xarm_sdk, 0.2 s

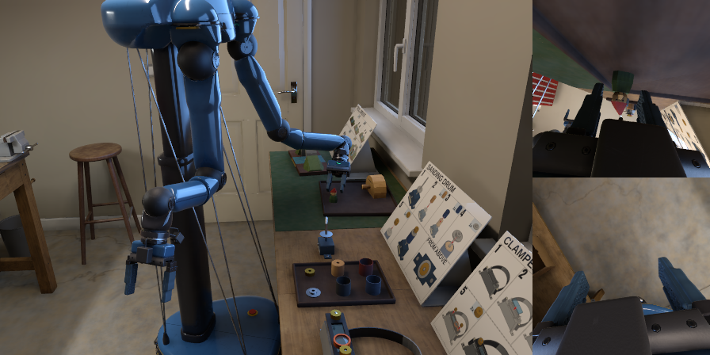R 60 -612 127, -4 -42 -91, -100 9 0, 94. L 430 286 51, -7 -76 -64, 100 -9 0, 46. Base. Camera 572 -1386 765, -24 90 -37, 97 24 -3
right.set_servo_cartesian([60.4, -611.6, 127.5, 179.9, -25.1, -95.1])
right.set_gripper_position(850)
left.set_servo_cartesian([430.1, 286.3, 51.2, -179.7, 49.9, 84.9])
left.set_gripper_position(419)
base.move(0.0, 0.0, 0.0)

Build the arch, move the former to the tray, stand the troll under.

right.set_servo_cartesian([60.3, -611.6, 127.4, 179.9, -25.1, -95.1])
left.set_servo_cartesian([429.1, 270.0, 37.7, -179.8, 50.2, 84.5])
base.move(0.1, -0.1, 0.0)
